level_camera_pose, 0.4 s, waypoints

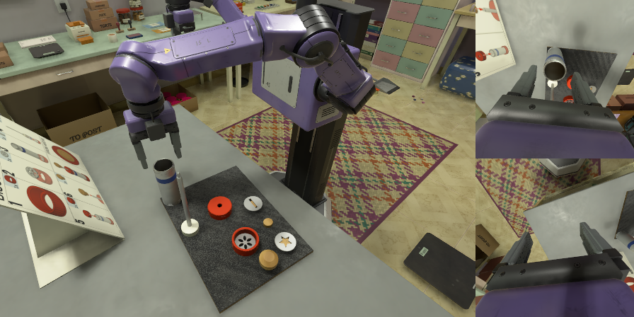R -170 301 856, 0 100 0, 52 0 -85, 94. L -182 401 468, 0 100 0, 89 0 45, 68. Base. Camera 561, -1 66 75, 100 1 0
R457575464500600500552500415094 L454600367500600500589500545068 B500500500

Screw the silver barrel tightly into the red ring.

L455610367
